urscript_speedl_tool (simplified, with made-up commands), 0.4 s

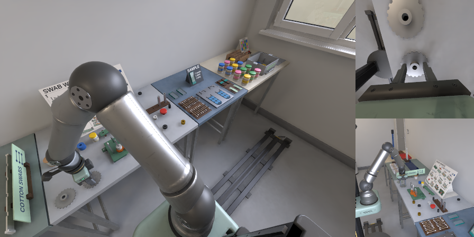R -396 656 241, 0 100 0, -63 0 77, 43. Base. Camera 674, 0 73 68, 100 0 0

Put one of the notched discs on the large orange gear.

speedl(in_tool([-0.001, 0.000, 0.001, 0.00, 0.00, 0.00]), a=5)
rq_move(216)
set_base([0.000, 0.000, 0.000])
